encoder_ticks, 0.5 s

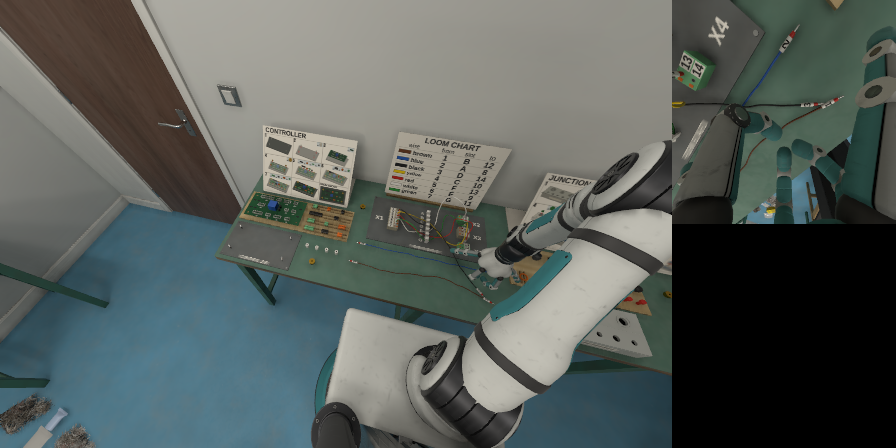R joints 28 39 117 1 23 167, 458 -211 935, 0 1 -100, -96 27 0, 18, tips 0 -17 133, 112 -36 129, 10 14 133, -10 14 133, -113 -37 129. Torso joints 827. Base. Camera 10 203 1761, 53 14 -83, 25 -97 0
2368,2495,3383,2059,2314,3945,18,0,-17,133,112,-36,129,10,14,133,-10,14,133,-113,-37,129,827,0,0,2048

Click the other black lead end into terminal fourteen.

2370,2551,3365,2054,2275,3944,18,0,-17,133,112,-36,129,10,14,133,-10,14,132,-113,-37,129,827,0,0,2048
